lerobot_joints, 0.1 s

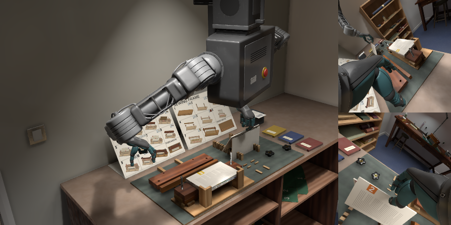R joints 13 89 -73 133 69 -61 -119, 123 -348 190, 17 -5 -98, -95 26 -18, 20, tips 15 30 124, 24 64 125, 6 64 125, -10 40 66. L joints 44 60 -75 99 103 -69 -99, 361 246 200, 0 0 -100, 58 81 0, 86, tips 15 4 124, 24 -97 125, 6 -97 125, -10 -40 66. Torso joints 756. Base. Camera -661 1316 1059, 57 -72 -39, -80 -60 -6
{"right_j1.pos": 13.1, "right_j2.pos": 89.4, "right_j3.pos": -73.4, "right_j4.pos": 133.3, "right_j5.pos": 69.4, "right_j6.pos": -60.9, "right_j7.pos": -118.7, "right_grip.pos": 20, "right_thumb_x.pos": 15.2, "right_thumb_y.pos": 29.6, "right_thumb_z.pos": 124.1, "right_index_x.pos": 23.8, "right_index_y.pos": 64.2, "right_index_z.pos": 125.1, "right_middle_x.pos": 6.1, "right_middle_y.pos": 64.0, "right_middle_z.pos": 125.3, "right_ring_x.pos": -10.4, "right_ring_y.pos": 40.0, "right_ring_z.pos": 65.7, "left_j1.pos": 43.5, "left_j2.pos": 60.0, "left_j3.pos": -75.3, "left_j4.pos": 99.0, "left_j5.pos": 102.6, "left_j6.pos": -69.4, "left_j7.pos": -99.2, "left_grip.pos": 90, "left_thumb_x.pos": 15.0, "left_thumb_y.pos": 4.0, "left_thumb_z.pos": 124.0, "left_index_x.pos": 24.2, "left_index_y.pos": -97.3, "left_index_z.pos": 125.4, "left_middle_x.pos": 6.3, "left_middle_y.pos": -97.5, "left_middle_z.pos": 125.3, "left_ring_x.pos": -10.0, "left_ring_y.pos": -40.3, "left_ring_z.pos": 66.3, "t1.pos": 755.7, "forward.pos": 0.0, "left.pos": 0.0, "turn_left.pos": 0.0}

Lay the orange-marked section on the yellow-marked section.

{"right_j1.pos": 13.0, "right_j2.pos": 88.7, "right_j3.pos": -73.5, "right_j4.pos": 132.7, "right_j5.pos": 68.9, "right_j6.pos": -61.0, "right_j7.pos": -118.4, "right_grip.pos": 20, "right_thumb_x.pos": 15.2, "right_thumb_y.pos": 30.4, "right_thumb_z.pos": 124.4, "right_index_x.pos": 23.8, "right_index_y.pos": 64.2, "right_index_z.pos": 125.1, "right_middle_x.pos": 6.1, "right_middle_y.pos": 64.6, "right_middle_z.pos": 124.8, "right_ring_x.pos": -10.4, "right_ring_y.pos": 40.3, "right_ring_z.pos": 65.3, "left_j1.pos": 43.5, "left_j2.pos": 60.0, "left_j3.pos": -75.3, "left_j4.pos": 99.0, "left_j5.pos": 102.7, "left_j6.pos": -69.4, "left_j7.pos": -99.2, "left_grip.pos": 90, "left_thumb_x.pos": 14.8, "left_thumb_y.pos": 4.0, "left_thumb_z.pos": 123.9, "left_index_x.pos": 23.8, "left_index_y.pos": -97.3, "left_index_z.pos": 125.3, "left_middle_x.pos": 5.7, "left_middle_y.pos": -97.2, "left_middle_z.pos": 125.3, "left_ring_x.pos": -10.0, "left_ring_y.pos": -40.3, "left_ring_z.pos": 66.5, "t1.pos": 755.6, "forward.pos": 0.1, "left.pos": 0.1, "turn_left.pos": 0.0}
